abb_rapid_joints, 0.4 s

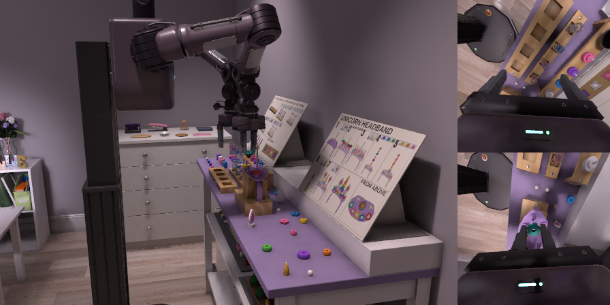R joints 104 11 -116 105 -64 7 -105, 398 -4 201, 0 0 -100, 95 32 0, 27. L joints 105 52 -125 121 -66 -3 96, 384 219 182, -1 0 -100, 86 51 0, 110. Torso joints 843. Base. Camera 57 -1337 514, 19 95 -23, 98 -20 -1
T_ROB_R: MoveAbsJ [103.9,10.7,-116.0,105.1,-64.1,7.2,-105.5], vmax, fine, tool0;
T_ROB_R: g_MoveTo 27.1;
T_ROB_L: MoveAbsJ [105.4,51.7,-124.9,120.9,-65.7,-3.1,96.2], vmax, fine, tool0;
T_ROB_L: g_MoveTo 110.0;
Set_torso [843.1];
Set_base [0.0,0.0,0.0];

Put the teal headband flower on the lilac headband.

T_ROB_R: MoveAbsJ [103.1,10.0,-116.4,104.5,-63.8,6.6,-105.3], vmax, fine, tool0;
T_ROB_R: g_MoveTo 0.1;
Set_base [0.0,-0.2,0.0];
